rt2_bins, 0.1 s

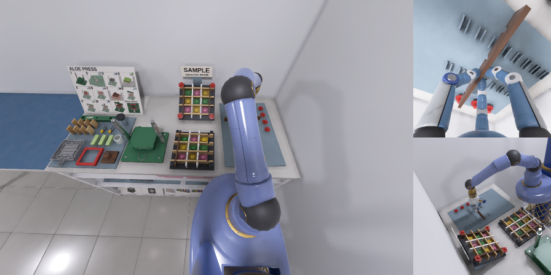R 597 -59 83, 0 -1 -100, 100 4 0, 11, tips 0 -12 147, 13 7 147, -13 7 147. Base. Head 1 57. Camera 10 153 735, 54 1 -84, 2 -100 0

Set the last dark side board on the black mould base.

0 117 139 134 128 128 147 254 128 128 128 128 128 128 128 128 128 128 128 128 128 128
